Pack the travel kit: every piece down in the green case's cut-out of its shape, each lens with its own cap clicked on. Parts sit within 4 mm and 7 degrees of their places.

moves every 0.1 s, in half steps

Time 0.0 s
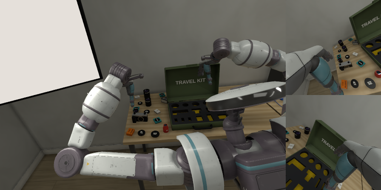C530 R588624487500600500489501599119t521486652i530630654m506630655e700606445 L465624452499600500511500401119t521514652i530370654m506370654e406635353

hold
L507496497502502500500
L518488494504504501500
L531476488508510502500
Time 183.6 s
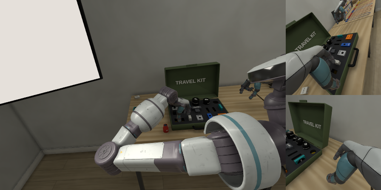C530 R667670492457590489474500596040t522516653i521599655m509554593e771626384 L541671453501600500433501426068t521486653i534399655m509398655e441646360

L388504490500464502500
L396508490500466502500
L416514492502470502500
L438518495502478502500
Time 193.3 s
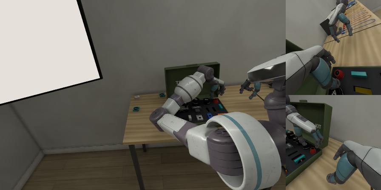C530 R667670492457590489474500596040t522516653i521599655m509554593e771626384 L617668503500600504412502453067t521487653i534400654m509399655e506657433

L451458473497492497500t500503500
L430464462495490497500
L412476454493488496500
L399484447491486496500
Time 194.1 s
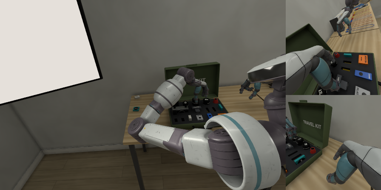C530 R667670492457590489474500596040t522516653i521599655m509554593e771626384 L579659484507600496423503437075t521490653i534395654m509395655e472656410

L377502481489480494500
L374502495489480494500
L375502512490482492500
L376502526490482492500e455482441
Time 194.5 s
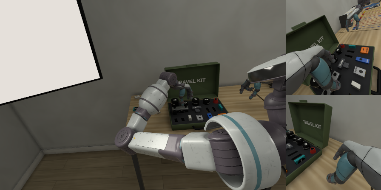C530 R667670492457590489474500596040t522516653i521599655m509554593e771626384 L552659482514598490433502426075t521490653i534395654m509395655e458655392

L379502537492480492500
L383502546492480492500
L387502551493482492500
L386502553493482492500
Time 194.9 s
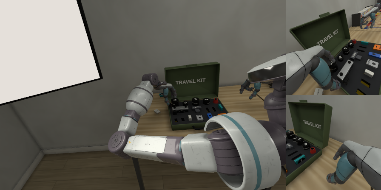C530 R667670492457590489474500596040t522516653i521599655m509554593e771626384 L527659491523596487444502417075t521490653i534395654m509395655e452652384

L386502553493480492500
L386502553495480493500e494486499
L386502553495480493500e497484505
L386502553496480491500e503488513
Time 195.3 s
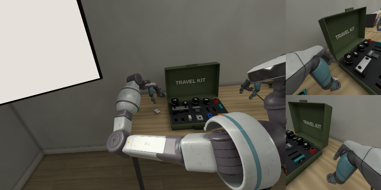C530 R667670492458590489474500596040t522516653i521599655m509554593e771626384 L502660503532594486457501410075t521490653i534395654m509395655e451649384

L388502553498482491500e508490520
L386502553498482491500e509486526
L388506553497480493500
L390514554497480493500
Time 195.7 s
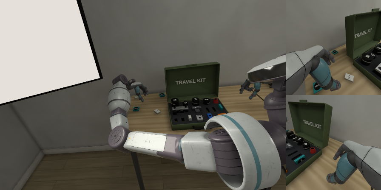C530 R667670492458590489474500596040t522516653i521599655m509554593e771626384 L477660515541590488470501405075t521490653i534395654m509395655e454647390

L391526550498482491500
L400542548498482491500
L422566538499486496500
L447582525500490500500
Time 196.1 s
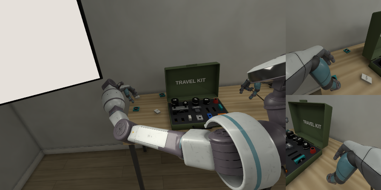C530 R667670492458590489474500596040t522516653i521599655m509554593e771626384 L456669525550586492482501402075t521490653i534395654m509395655e460644401

L474580515
L492568507
L502548502e505514497
L500532500e499506496
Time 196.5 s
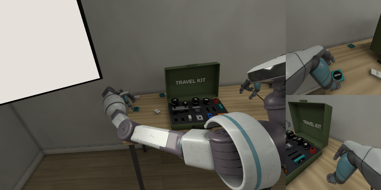C530 R667670492458590489474500596040t522516653i521599655m509554593e771626384 L453683527549587493484501401075t521490653i534395654m509395655e463648403

L500516500500500500500
L502508500
L502502500
hold
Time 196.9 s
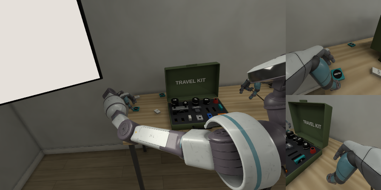C530 R667670492458590489474500596040t522516653i521599655m509554593e771626384 L453686527550587493484501401075t521490653i534395654m509395655e463648402

hold
hold
Lt500502500i498496501m500506498
Lt501509501i495488502m498523487
Lt501518500i493482500m498546462
